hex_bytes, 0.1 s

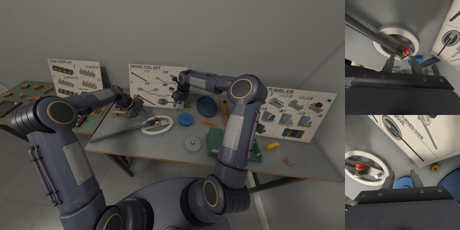R 34 547 572, -19 98 11, 75 7 66, 44. L -161 553 468, 58 81 3, 38 -30 88, 43. Base. Camera 650, 0 76 65, 100 0 0

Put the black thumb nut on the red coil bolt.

72C9447E073274768C9A681E84B7EE8377A89CA9BD800800800
